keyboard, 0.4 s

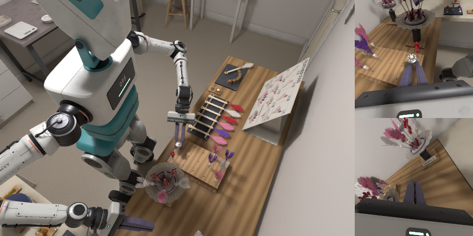R -107 869 128, 87 50 -6, -46 75 -48, 4. L -1 931 489, -10 67 -74, -99 0 13, 14. Base. Camera 1006, -1 82 58, 100 1 0

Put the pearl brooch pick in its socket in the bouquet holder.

R> z3 L> x14
